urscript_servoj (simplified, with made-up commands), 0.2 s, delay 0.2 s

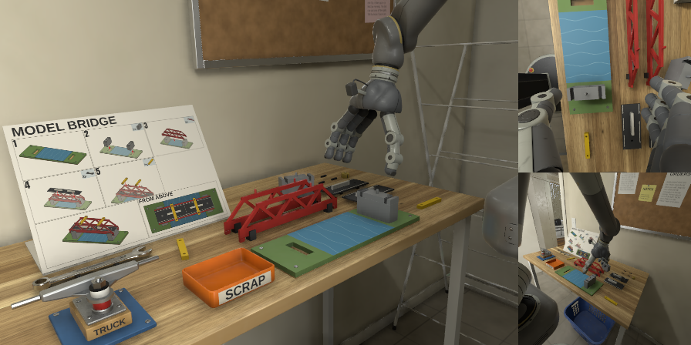R joints 43 12 32 124 1 55 -27, 482 -13 142, 6 30 -95, 98 -17 0, 138, tips 0 -82 176, 30 80 178, 0 79 179, -30 79 179. Torso joints 793. Camera -58 759 370, 73 -63 -27, -66 -75 -4
servoj([0.7463, 0.2104, 0.5593, 2.1620, 0.0189, 0.9599, -0.4676])
rq_move(23)
set_thumb([0.000, -0.082, 0.176])
set_index([0.030, 0.080, 0.178])
set_middle([0.000, 0.079, 0.179])
set_ring([-0.030, 0.079, 0.179])
set_torso([0.793])

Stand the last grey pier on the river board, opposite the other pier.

servoj([0.6600, 0.2548, 0.5350, 2.0552, -0.0995, 1.0119, -0.3115])
rq_move(65)
set_thumb([0.000, -0.072, 0.176])
set_index([0.030, 0.064, 0.178])
set_middle([0.000, 0.063, 0.178])
set_ring([-0.030, 0.066, 0.178])
